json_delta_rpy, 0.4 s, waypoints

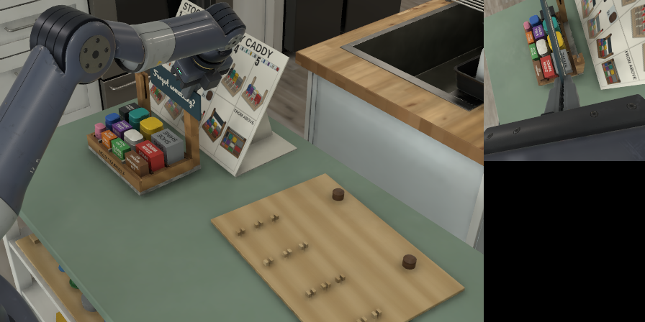R 659 243 244, 1 53 -85, 100 -3 -1, 3. Base. Camera -37 -793 963, 51 63 -59, 78 -63 0

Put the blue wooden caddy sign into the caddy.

{"arm": {"position": {"x": 12.3, "y": 80.1, "z": -11.6}, "rotation": {"roll": 0.8, "pitch": -0.2, "yaw": 1.0}, "grip": 0.00}, "base": {"forward": 0.0, "left": 0.1, "turn_left": 0.0}}
